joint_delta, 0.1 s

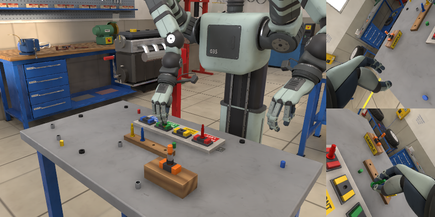R joints 126 1 42 117 34 23 1, 463 -9 78, 0 0 -100, 95 30 0, 2, tips 13 30 105, 20 47 106, 6 44 106, -8 34 51. L joints 141 3 -50 124 -56 3 -41, 434 349 154, -1 0 -100, -97 26 1, 34, tips 13 -16 104, 20 -62 105, 5 -63 105, -9 -34 55. Torso joints 767. Base. Camera 1074 538 411, -70 -63 -34, -67 74 0

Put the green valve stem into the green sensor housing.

R529480514578588524673498t500507498i499497499m500497499r500501499 L500500500500500500500501t500501500i500500500m500500500r501501500 B500500500
